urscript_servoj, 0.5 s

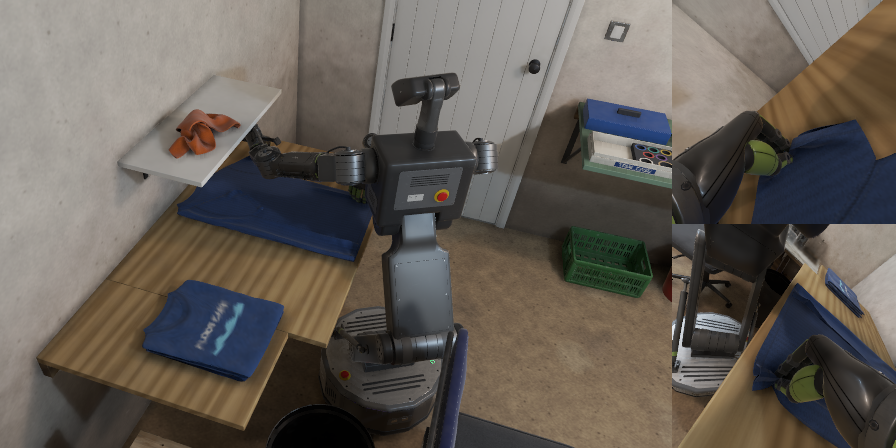R joints 53 8 -72 86 90 -90 -76, 313 66 16, -2 -1 -100, -86 51 1, 0, tips 14 38 124, 21 50 126, 2 50 124, -13 47 121, -28 49 109. L joints 60 44 -59 45 94 -47 -45, 640 408 18, 7 2 -100, -87 48 -5, 0, tips 14 -41 125, 21 -52 126, 4 -49 126, -13 -47 122, -28 -49 109. Torso joints 412. Base. Camera -1285 633 1327, 73 -21 -65, -22 -97 7
servoj([0.9269, 0.1353, -1.2569, 1.5069, 1.5632, -1.5730, -1.3350]) # right
rq_move(255) # right
set_thumb([0.014, 0.038, 0.124]) # right
set_index([0.021, 0.050, 0.126]) # right
set_middle([0.002, 0.050, 0.124]) # right
set_ring([-0.013, 0.047, 0.121]) # right
set_little([-0.028, 0.049, 0.109]) # right
servoj([1.0510, 0.7764, -1.0347, 0.7867, 1.6339, -0.8279, -0.7778]) # left
rq_move(255) # left
set_thumb([0.014, -0.041, 0.125]) # left
set_index([0.021, -0.052, 0.126]) # left
set_middle([0.004, -0.049, 0.126]) # left
set_ring([-0.013, -0.047, 0.122]) # left
set_little([-0.028, -0.049, 0.109]) # left
set_torso([0.412])
set_base([0.000, 0.000, 0.0000])

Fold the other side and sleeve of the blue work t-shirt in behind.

servoj([0.9411, 0.1380, -1.2591, 1.5589, 1.5465, -1.5756, -1.2758]) # right
set_thumb([0.022, 0.083, 0.097]) # right
set_index([0.018, 0.024, 0.111]) # right
set_middle([0.005, 0.039, 0.118]) # right
set_little([-0.028, 0.050, 0.109]) # right
servoj([0.9551, 0.8868, -0.9429, 0.9416, 1.7316, -0.7631, -0.8242]) # left
set_thumb([0.022, -0.086, 0.097]) # left
set_index([0.019, -0.025, 0.112]) # left
set_middle([0.006, -0.033, 0.118]) # left
set_ring([-0.013, -0.048, 0.122]) # left
set_little([-0.028, -0.050, 0.109]) # left
set_base([0.000, 0.000, 0.0001])
